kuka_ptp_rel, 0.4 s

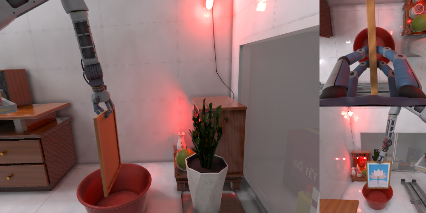R joints 3 49 123 118 15 -69, 816 37 613, 26 22 -94, 64 -77 0, 9, tips 18 -12 146, 18 13 146, -18 6 145, -18 -6 146. Torso joints 286. Base. Camera 303 -871 862, 70 67 -22, 68 -73 -6

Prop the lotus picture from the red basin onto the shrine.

PTP_REL {A1 0.00, A2 1.11, A3 -1.35, A4 -0.89, A5 -0.12, A6 0.92}
GRIP(0.0)
SET_middle({middle_x 0.0, middle_y 1.0, middle_z 1.0})
SET_ring({ring_x 0.0, ring_y 0.0, ring_z 1.0})
SET_torso({t1 33.8})
